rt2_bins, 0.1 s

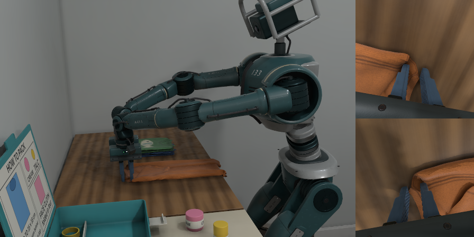R 597 -79 15, -1 0 -100, -99 -13 1, 20. L 580 29 14, 0 0 -100, 99 13 0, 20. Base. Camera 407 1426 579, -1 -97 -24, -100 2 -3

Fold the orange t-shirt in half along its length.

0 127 128 128 128 128 128 213 128 128 128 128 128 128 213 128 128 128
